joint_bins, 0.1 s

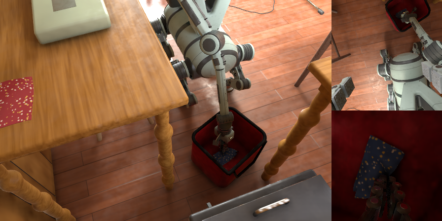R joints 54 -22 137 33 56 23 60, 563 -83 40, 15 4 -99, -92 -36 -15, 2. L joints 128 38 -86 107 -53 106 -105, 403 107 807, 0 0 -100, 0 -100 0, 116. Torso joints 12. Camera 1061 -516 1276, -55 16 -82, 33 94 -4

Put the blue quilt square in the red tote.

128 128 128 128 128 128 128 40 128 128 128 128 128 128 128 255 128
